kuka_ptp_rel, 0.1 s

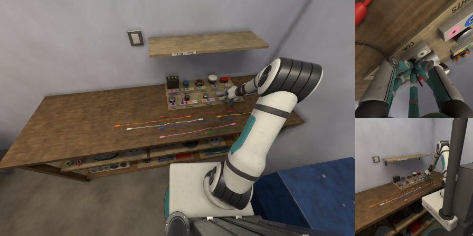R joints 27 33 103 60 22 -84, 687 -230 65, 60 6 -80, 80 6 60, 16, tips 0 -16 143, 14 -4 148, 9 13 146, -9 12 146, -14 -4 148. Torso joints 587. Base. Camera 16 183 723, 58 -2 -82, -3 -100 0

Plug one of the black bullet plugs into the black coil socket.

PTP_REL {A1 0.41, A2 -1.49, A3 1.12, A4 -0.70, A5 0.44, A6 0.45}
GRIP(17.4)
SET_thumb({thumb_x 0.0, thumb_y 2.1, thumb_z 0.0})
SET_middle({middle_x 0.7, middle_y 1.1, middle_z -0.5})
